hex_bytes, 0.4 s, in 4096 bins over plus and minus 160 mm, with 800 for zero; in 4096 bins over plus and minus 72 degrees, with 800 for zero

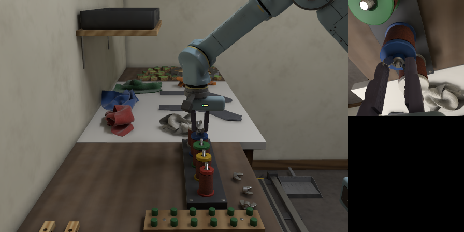R 62 340 922, 0 100 0, -99 0 11, 23. Base. Camera 444, 0 32 95, 100 0 0

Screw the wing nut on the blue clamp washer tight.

7FC8028007FF801853BB0800800800
